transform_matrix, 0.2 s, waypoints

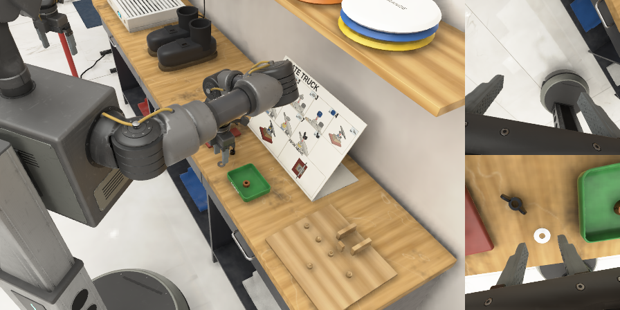R 482 -236 45, 0 0 -100, -58 -82 0, 45. L 509 376 305, 0 0 -100, 0 -100 0, 110. Base. Camera -386 -660 1024, 64 28 -71, 40 -92 -1
right matrix: 0.816 -0.578 0.002 0.482 -0.578 -0.816 -0.001 -0.236 0.002 0.000 -1.000 0.045; gripper: 0.045
left matrix: 1.000 0.000 0.000 0.509 0.000 -1.000 0.000 0.376 0.000 0.000 -1.000 0.305; gripper: 0.110
base: 0.000 0.000 0.000

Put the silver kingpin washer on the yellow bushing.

right matrix: 0.816 -0.577 0.001 0.482 -0.577 -0.816 0.000 -0.236 0.001 0.000 -1.000 0.034
